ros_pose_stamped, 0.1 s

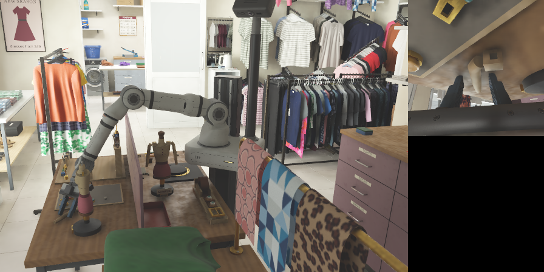R 596 -477 16, 64 -1 -77, 2 100 0, 41. Base. Camera 1667 554 786, -90 -34 -29, -36 93 2
pose: {position: {x: 0.5956, y: -0.4769, z: 0.0156}, orientation: {x: 0.009, y: 0.941, z: -0.003, w: 0.339}}
gripper: {position: 0.0410}
base: {forward: 0.0000, left: 0.0000, turn_left: 0.000}

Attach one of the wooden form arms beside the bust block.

pose: {position: {x: 0.5957, y: -0.4769, z: 0.0154}, orientation: {x: 0.009, y: 0.941, z: -0.004, w: 0.339}}
gripper: {position: 0.0010}
